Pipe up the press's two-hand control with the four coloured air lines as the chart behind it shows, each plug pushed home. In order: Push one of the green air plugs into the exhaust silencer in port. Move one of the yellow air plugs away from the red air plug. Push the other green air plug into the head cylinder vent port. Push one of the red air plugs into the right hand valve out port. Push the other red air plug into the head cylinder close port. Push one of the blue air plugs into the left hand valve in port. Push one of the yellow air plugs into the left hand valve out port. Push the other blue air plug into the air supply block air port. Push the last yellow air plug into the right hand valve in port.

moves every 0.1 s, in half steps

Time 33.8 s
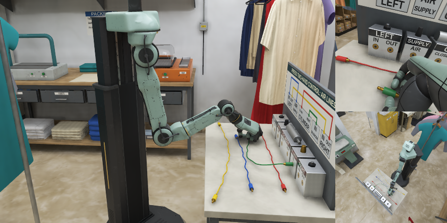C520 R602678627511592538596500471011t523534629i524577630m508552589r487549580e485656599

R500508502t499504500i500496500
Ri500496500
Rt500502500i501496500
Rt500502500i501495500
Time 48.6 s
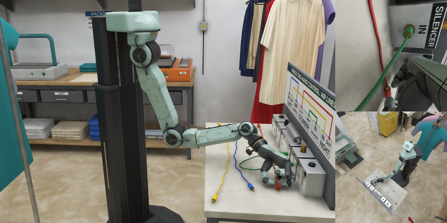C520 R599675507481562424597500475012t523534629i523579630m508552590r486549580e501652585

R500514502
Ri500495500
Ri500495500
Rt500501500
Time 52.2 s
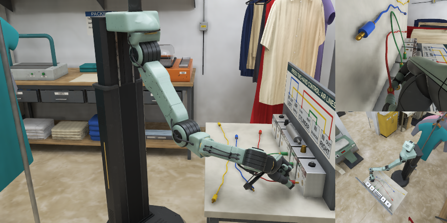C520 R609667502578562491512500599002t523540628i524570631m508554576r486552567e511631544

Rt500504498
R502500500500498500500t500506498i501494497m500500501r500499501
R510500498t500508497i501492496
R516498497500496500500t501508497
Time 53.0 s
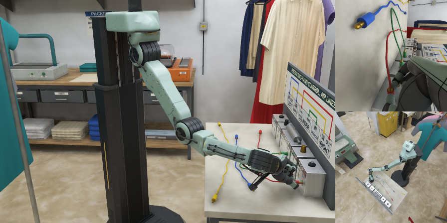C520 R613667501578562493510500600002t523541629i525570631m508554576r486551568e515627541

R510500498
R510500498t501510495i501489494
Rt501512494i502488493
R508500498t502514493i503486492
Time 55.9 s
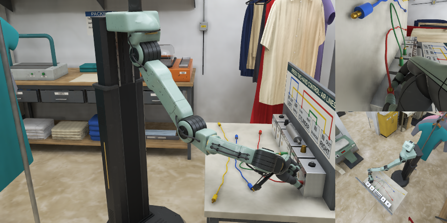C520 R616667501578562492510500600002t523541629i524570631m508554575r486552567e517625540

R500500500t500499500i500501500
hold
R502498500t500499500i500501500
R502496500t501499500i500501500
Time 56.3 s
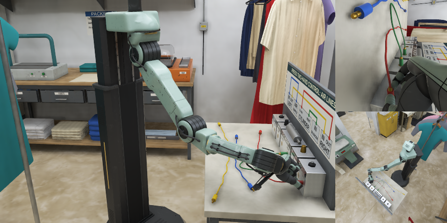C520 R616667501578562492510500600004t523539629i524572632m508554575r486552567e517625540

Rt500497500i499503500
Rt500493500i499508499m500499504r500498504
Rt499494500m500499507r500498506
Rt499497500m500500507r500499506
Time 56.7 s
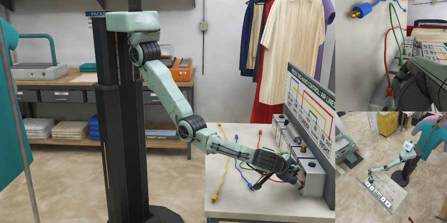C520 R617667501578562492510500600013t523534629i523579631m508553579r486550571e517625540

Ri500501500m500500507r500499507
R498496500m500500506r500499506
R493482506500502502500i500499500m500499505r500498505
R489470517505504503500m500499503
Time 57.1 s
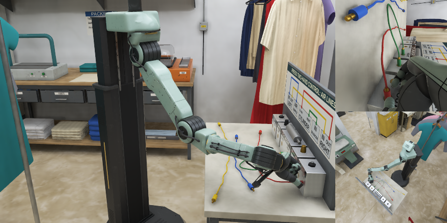C520 R616664502577563492511500599014t522533629i523579631m508552588r486548579e516626541

R486474542511512506500m500500502
R487484564516520509500
R487496582521524512500
R487500593523528514500
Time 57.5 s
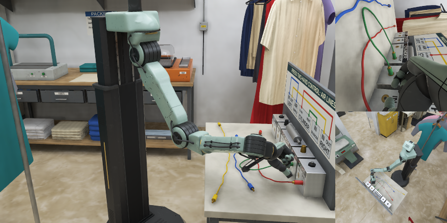C520 R612661516570570489527489596013t522533629i523579631m508553589r486548580e511637551

R488502599525530513500
R486504601528530515500
R487506603528532515500
R487506603528532515500
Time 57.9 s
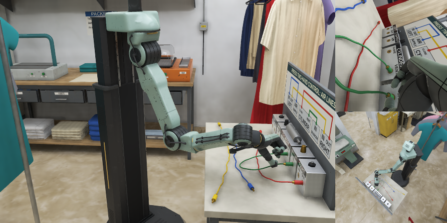C520 R608663538558581488551476582013t522533629i523579631m508553589r486548580e502648568

R489506602528532515500
R493506602528532515500
R495508603528532515500
R499508602530532516500
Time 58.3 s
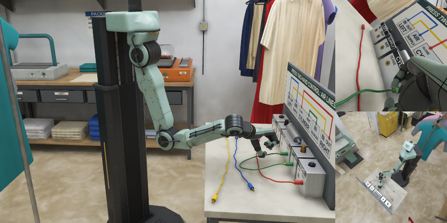C520 R606665561545589492573469561013t522533629i523579631m508553589r486548580e493654582

R503506602530534516500
R507506601528534515500
R511508600528532515500
R515508601530532516500
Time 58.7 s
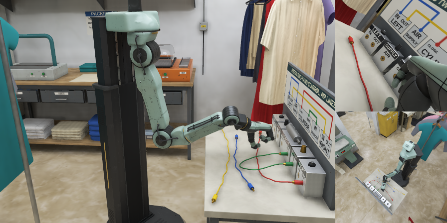C520 R607667584532595502589470533013t522533629i523579631m508553589r486548580e488656591

R519506600530534516500
R523508599528534517500
R525508599528534517500
R526508597530534514500
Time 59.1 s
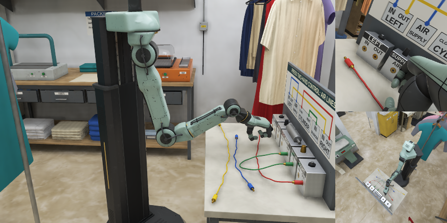C520 R611668607521597516598478502013t522533629i523579631m508553589r486548580e490655596

R526508597530534514500
R526508597528534517500
R525506589526530515500
R520506578523526512500
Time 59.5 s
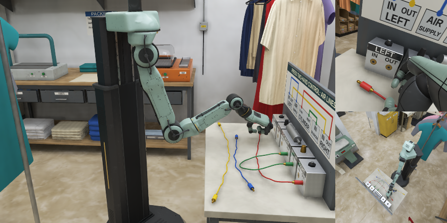C520 R615670625515594529597491478013t522533629i523579631m508553589r486548580e498653601

R515506560519522510500
R511502545514516507500
R506502527509510504500
hold
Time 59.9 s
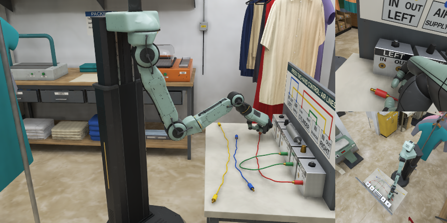C520 R618671636514592537594500465013t522533629i523579631m508553589r486548580e502652605

hold
hold
hold
R506508509
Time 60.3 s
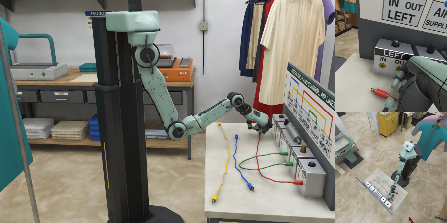C520 R618671636514592537594500465013t522533629i523579631m508553589r486548580e502652605

R511518516
R512530518500498500500
R510536516t500502500i500498500
R506528511t500505500i501495500
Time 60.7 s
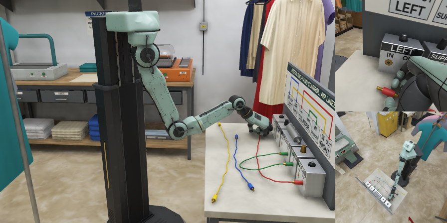C520 R620677640513592537594500466013t522533629i523579631m508553589r486548580e503652606

R503516505i501495500
R500506502i501495500
Rt500502500i500495500
Ri500495500
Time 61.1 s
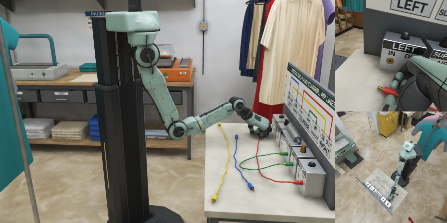C520 R620679641514592537594500466004t523539629i524571631m508553589r486548580e502652606

Rt500502500i501495500
Rt500500499i501498498
Rt500504497i501495496m500500497r500501497
Rt501509495i502491494m500500496r500500496
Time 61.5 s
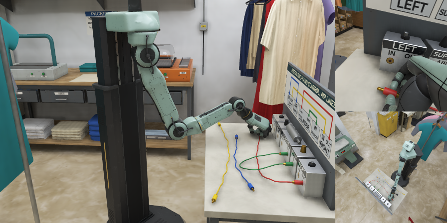C520 R620679641514592537594500466003t523539628i525569630m508553589r486548579e502652606

R500502500t501510496m500500496
Rt501507498i501493498m500500496r500500497
R500498500t500504499i499496499m500500496r500500497
R500488500m500500496r500500497
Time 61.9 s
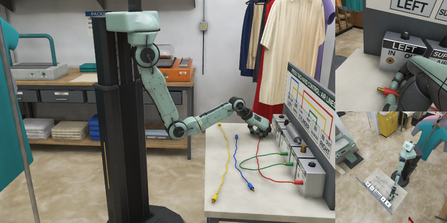C520 R620679641514592537594500466002t522539628i524569630m508553582r486548573e502652606

R499476496500504500500t501504499m500500496r500501497
R498466482500514500500m500500496r500501497
R495464464500526500500
R493474444500542500500t501505498i501495498m500501497r500501497
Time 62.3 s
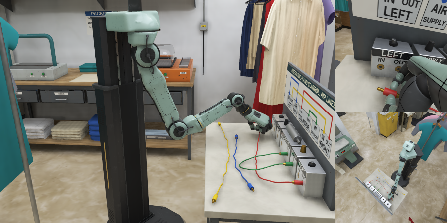C520 R620673637518592536590500456003t522539628i524569630m508553578r486549570e503652606

R490484431498556502500t501507497i501494497
R490490422498562502500t501508497i501493497r500501498
R490494422498562500500t501509496i501492496r500502499
R490494422498562500500t502510496i502491496
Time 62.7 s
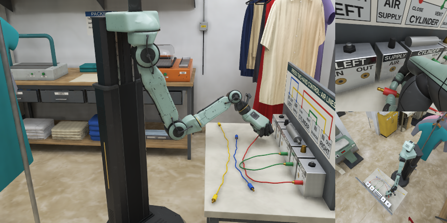C520 R619670620531592525562501422002t522540628i524568630m508554576r486551568e502652606

R490494422498564502500t502511495i502490495
R492494420498564502500
R494494422496562503500t502512495i502489495
R495494426496560503500
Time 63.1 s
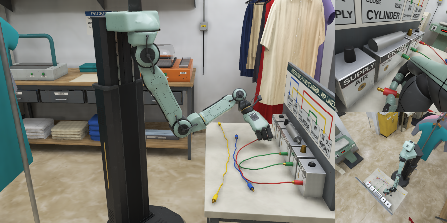C520 R617668600538592506514501401002t523540628i525568631m508554576r486552567e508649607

R496496429498558500500
R500498441498550500500
R505500454498536502500
R513504473498520502500
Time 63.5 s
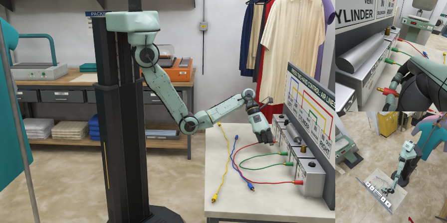C520 R617668589538592494484500401002t523540628i525568631m508554576r486552567e517645607

R516508489t501510496i501490495
Rt501506498i500494497
R504500499500500500500t501505498i500495497
hold
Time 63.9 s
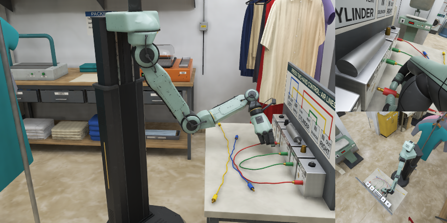C520 R620669587537592492481500402003t523539629i524568631m508554576r486552567e519644607

hold
R504500501t501507497i501494497
R510500500500498500500t501509496i501492496
R512500500
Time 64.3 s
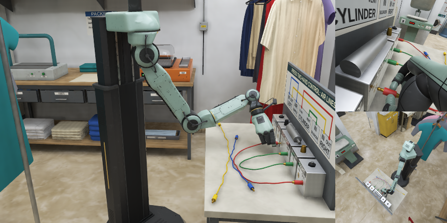C520 R621669587537592493481500402002t523540628i524568631m508554576r486552567e520643607

R512500498
R512500498
R512498498
R512498498
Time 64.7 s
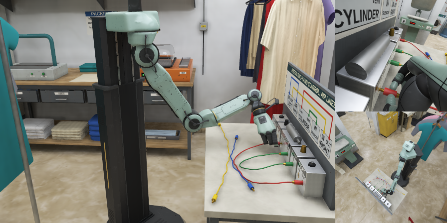C520 R623669587537592493481500402002t522540628i524568631m508554576r486552567e522642607

R512500498t503509496i502491496
Rt503511495i502489494
Rt503513494i503488493
Rt503515493i503486492
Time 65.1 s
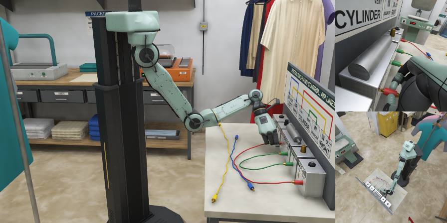C520 R624669586537592493481500402002t522540628i526568630m508554576r486552567e523642607

Rt503516493i503485492
Rt503518491i502483490
R506500501
R510500500
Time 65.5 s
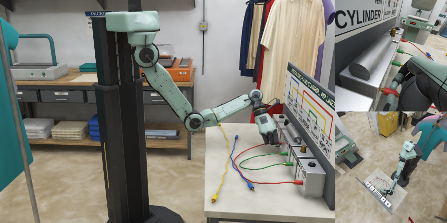C520 R624670587537592493481500402001t522541628i524568630m508554576r486552567e523641607

R513498501
R516500501
R518500500
R518498500
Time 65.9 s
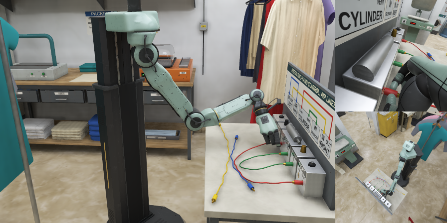C520 R626669586538592493481500402001t521541628i524568630m508554576r486552567e525641607

R515500501
R515500501
hold
Rt503517492
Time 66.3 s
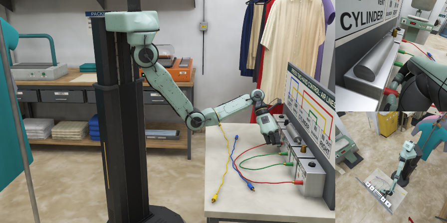C520 R626669586538592493481500402001t521541628i524568630m508554576r486552567e525640607

hold
hold
R506500501
R500500500
R496500501
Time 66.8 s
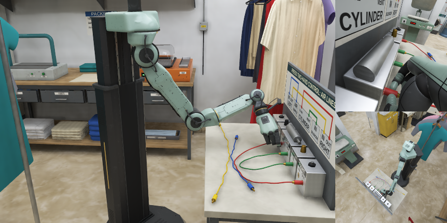C520 R626669586538592493481500402001t521541628i524568630m508554576r486552567e525641607

R492500500
R492500500
hold
hold
R498500500t501509496i502491496
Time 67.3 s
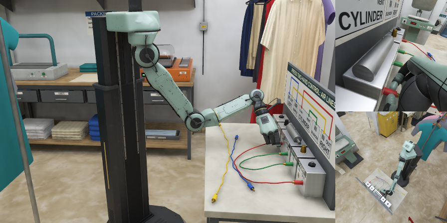C520 R626669586538592493482500402001t522541628i524568630m508554576r486552567e524641607

R500500500t499500500i500499500
R500498500t500499500i500501500
hold
R500498500t501500499i500500499
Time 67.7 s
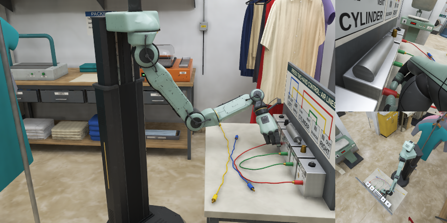C520 R626669586537592493481500402004t521539629i524570631m508554576r486552567e525641607

R500496500t501499499i500500499
Rt500495499i499504499m500500501r500500501
Rt500492500i499511499m500499506r500498505
Rt500495501i499509500m500498509r500499506
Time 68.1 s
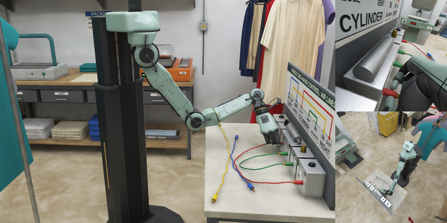C520 R626669586538592493481500402012t522533628i524575630m508553578r486551569e525641607

Rt500500501i499504500m500499509r500499506
R498496500m500500507r500499506
R492482502500496502500r500498505
R485468505498490502500r500499504
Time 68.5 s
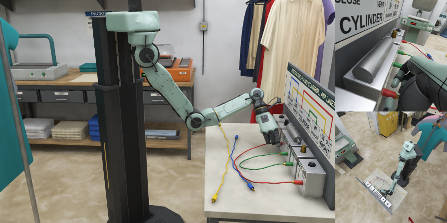C520 R626668587537593493482500402013t522533629i523579630m508552588r486550577e524641607

R476472513496474503500m500500501r500499502
R468486523495458507500
R465498528496446509500
R465504530496440509500
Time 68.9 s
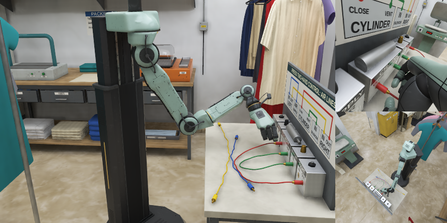C520 R619663591534594501512497401013t522534629i523579630m508552589r486548580e515646606

R465506530493438508500
R463506530493438508500
R462508532496438509500
R462510534497438507500
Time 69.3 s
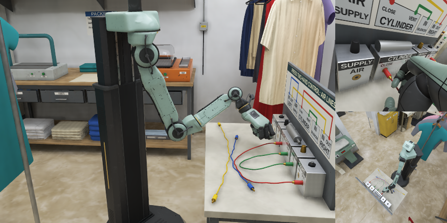C520 R611665598526596509551494414013t522534629i523579630m508552589r486548580e501652603

R455510540499438506500
R447512548503438504500
R436514554510442500500
R429516560518448498500
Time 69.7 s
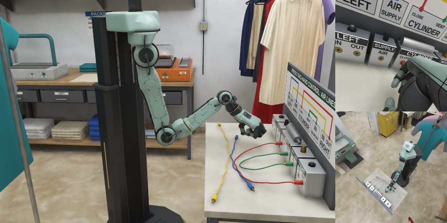C520 R598667609515597521587497451013t522534629i523579630m508552589r486548580e487656599

R433516559520458498500
R443514551520470498500
R457512538516478499500
R469510527512484498500
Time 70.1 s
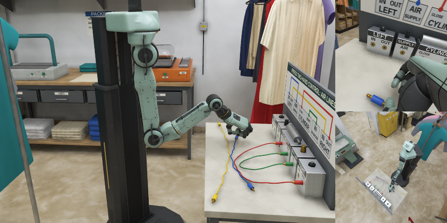C520 R586670620510593534596500473013t522534629i523579630m508552589r486548580e473658598

R482506514
R495502503504498501500
hold
hold
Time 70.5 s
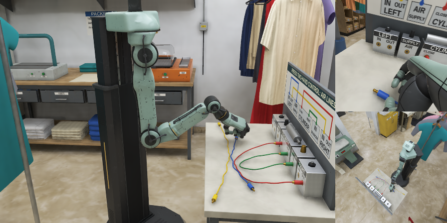C520 R583671623509592539598500478013t522534629i523579630m508552589r486548580e470658597

R500504502500504500500
R501508506500508500500
R504516509500512500500
R506522511500516500500
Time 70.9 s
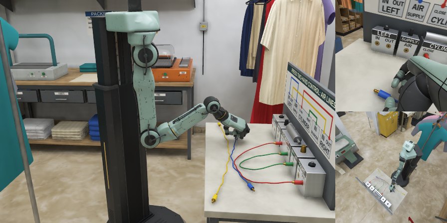C520 R584672624511592539596500473013t522534629i523579630m508552589r486548580e469658597

R504528511500514500500
R504532509500508500500t500501500i500499500
R501524506t500505500i500496500
R501514504
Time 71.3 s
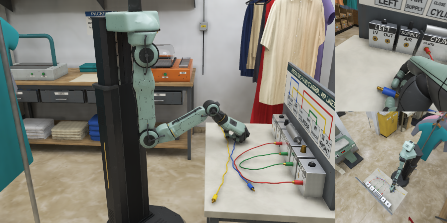C520 R584678626513592538594501467011t522535629i523578630m508552589r486548580e467658597

Ri500496500
Ri500496500
Ri500496500
Rt500502500i501495500
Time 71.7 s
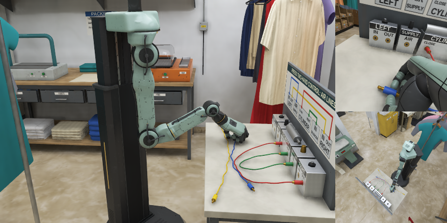C520 R584679626513592538594500467005t522538628i524573630m508552589r486548580e467658597

Ri501495500
Rt500498500i500500501
Rt500502499i500497498m500500499r500500499
Rt501507497i501493496m500500496r500500496
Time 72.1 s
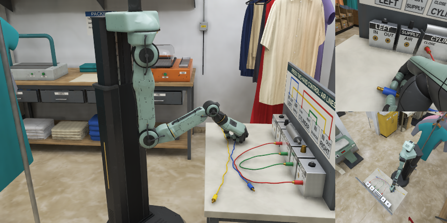C520 R585679626513592538594500467004t522538628i524570631m508552589r486548580e467658597

R500500500t501511496i502491495
R500490500m500500496r500500496
R502478502500502500500t501507498i501493497m500500496r500500497
R511468506498514500500t500503499i500496498m500500496r500500497
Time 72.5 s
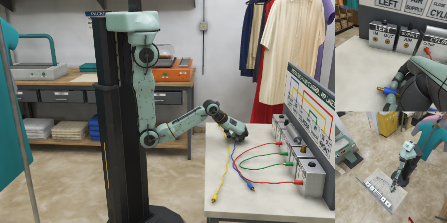C520 R585677626513592538594500466001t522541628i525569630m508552583r486548574e468658597

R525466511498526500500m500500496r500501497
R539474520500542500500t501505498i501495498m500500496r500501497
R550484526500554502500t501506498i501494498m500500496r500501497
R557490529498560502500t501507497i501493497m500501497r500501497
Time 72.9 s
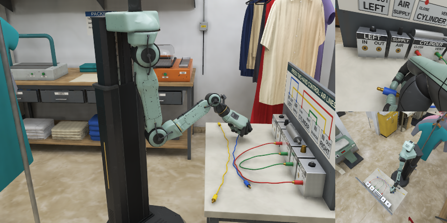C520 R593671630523592532580501440002t522540628i524570630m508552578r486549570e479657601

R557492529498562500500t501508497i501492496
R558492531498564500500t502510496i502491495m500501499r500502498
R558492531498562502500t502511496i502490495
R555494529498558502500t502510496
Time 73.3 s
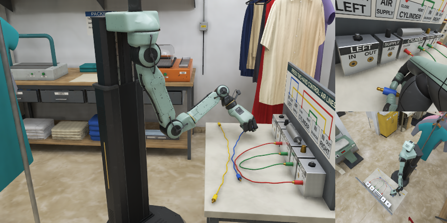C520 R604670635534592519548501412001t522541628i524569630m508554576r486551568e500652614

R550494526498554500500t502511495i502488494
R548494523500550500500
R543494522500544500500
R541496520498540502500
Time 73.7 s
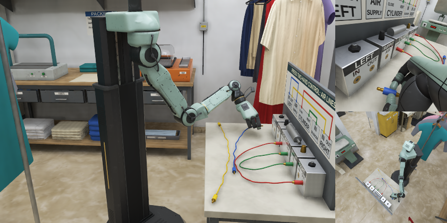C520 R617669641539592502506500400001t522541628i524569631m508554576r486552567e518640627

R540498516500536502500
R538498515500532500500
R533502510500524500500
R525504503
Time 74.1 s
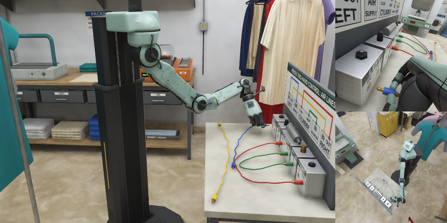C520 R625669644538592492481499402001t522541628i524569631m508554576r486552567e532627635

R514506497
Rt502509497i502490495
R502500500t501506498i501494497m500501499
Rt501504499
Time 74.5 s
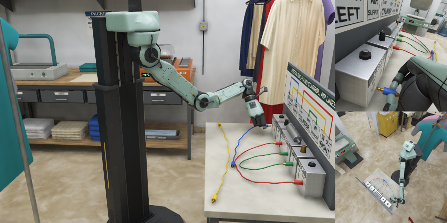C520 R627670643537592492481500402002t522541628i524569631m508554576r486552567e533625635

R500500500
R500500500500502500500t501506498
R504500501t501508497i501492496m500499501
R509500502500504500500
